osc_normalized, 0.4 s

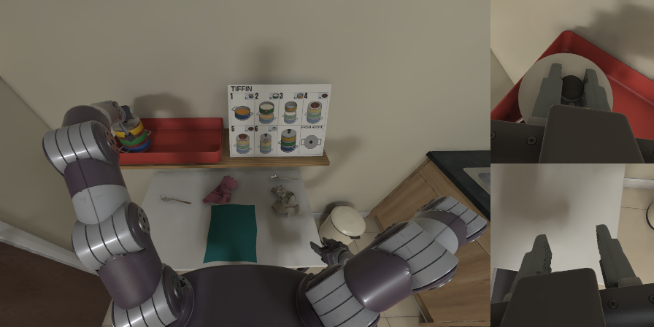R 289 -318 137, 61 20 -76, 30 -95 0, 51. L 666 503 520, 74 39 -55, 46 -89 -1, 24. Base. Head 0 48. Camera 22 1 950, 67 0 -74, 0 -100 0

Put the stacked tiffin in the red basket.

[0.000, -0.003, -0.001, 0.000, 0.000, 0.000, -0.09, 0.002, 0.001, -0.010, -0.002, 0.005, 0.001, 0.02, 0.000, 0.000, 0.000, 0.000, 0.000]
